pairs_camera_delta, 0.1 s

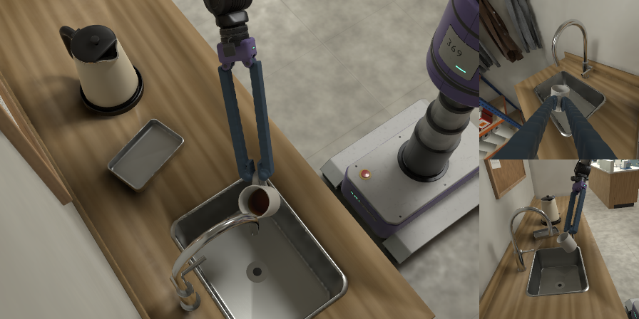R 40 24 1368, 16 94 29, -94 6 34, 13. Camera 1383, -3 -44 -90

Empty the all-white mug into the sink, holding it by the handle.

position x=+5 y=-1 z=-4 rotation rx=+3.9 ry=+8.3 rz=+0.8 grip=-13
